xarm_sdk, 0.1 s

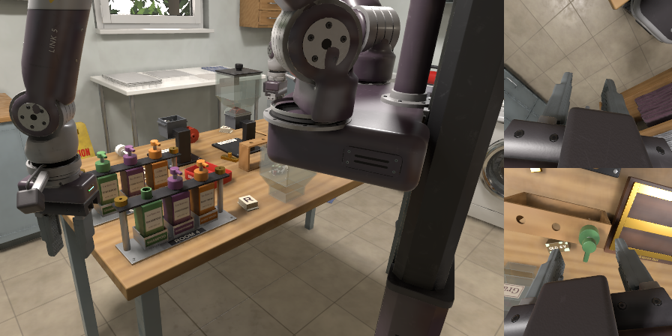R 405 -482 178, -1 1 -100, 5 -100 -1, 69. L 365 397 165, 1 0 -100, -91 -41 -1, 41. Base. Camera -103 690 521, 41 -82 -40, -88 -46 3
right.set_servo_cartesian([404.7, -482.4, 178.1, -179.2, 0.4, 3.2])
right.set_gripper_position(626)
left.set_servo_cartesian([364.8, 397.2, 164.7, -179.6, -0.1, -65.7])
left.set_gripper_position(371)
base.move(0.0, 0.0, 0.0)

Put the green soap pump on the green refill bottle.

right.set_servo_cartesian([404.2, -482.7, 164.1, -179.6, 0.1, 3.1])
left.set_servo_cartesian([364.2, 397.1, 164.9, -179.6, -0.2, -65.7])
base.move(-0.1, -0.2, 0.0)
